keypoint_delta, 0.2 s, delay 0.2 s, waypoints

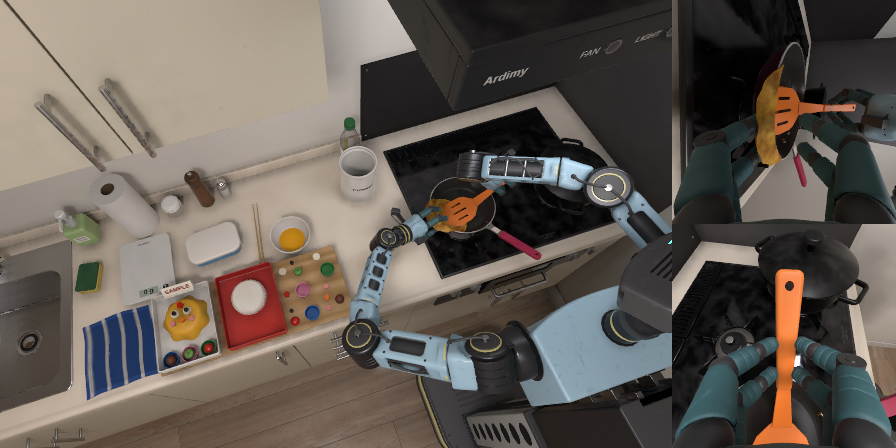R 453 1043 661, 66 71 26, 41 -4 -91, 15, tips 19 -13 130, 19 18 131, -19 15 131, -19 -14 130. L 256 1114 568, 79 34 50, 29 -94 19, 32, tips 19 23 131, 19 -24 131, -19 -24 131, -19 23 131. Base. Camera 2061, -5 89 45, 100 5 0

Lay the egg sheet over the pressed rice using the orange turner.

R498502499511496489499497516t500527484i499458470m499458470r499540470 L495503498497507499502492502t500495500i500504500m500505500r500494500 B500500500
